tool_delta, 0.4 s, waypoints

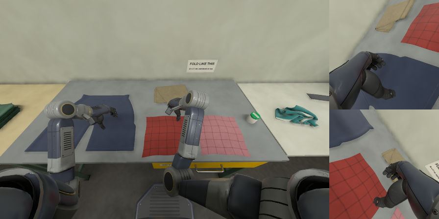R 55 496 382, 0 100 0, -45 0 89, 67, tips 15 8 125, 21 90 126, 4 90 125, -12 90 122, -28 94 107. L -306 510 343, 0 100 -1, -45 -1 -89, 73, tips 15 -2 125, 21 -90 125, 4 -90 126, -12 -90 121, -28 -94 108. Base. Head 0 50. Camera 1492, 0 77 64, 100 0 0

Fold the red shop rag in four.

R472511523501500483483t500515499i500491500m500493499r500494500l500493502 L532443516502500516490t500496500i500505500m500506500r500506500l500507501 B500500500 E501500
